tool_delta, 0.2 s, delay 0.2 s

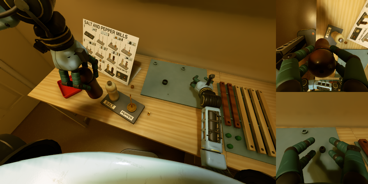R 385 535 425, 25 40 88, 96 0 -28, 33, tips 19 -24 131, 19 25 131, -19 25 131, -19 -25 131. L -171 287 229, 3 100 0, 26 -1 97, 35, tips 19 26 131, 19 -26 131, -19 -27 131, -19 27 130. Base. Camera 608, 0 84 54, 100 0 0

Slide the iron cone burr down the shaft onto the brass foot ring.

R492501520500500500499t500500500i500500500m500500500r500500500 L500499499500500500485t499491498i501515496m501519494r501479493 B500500500
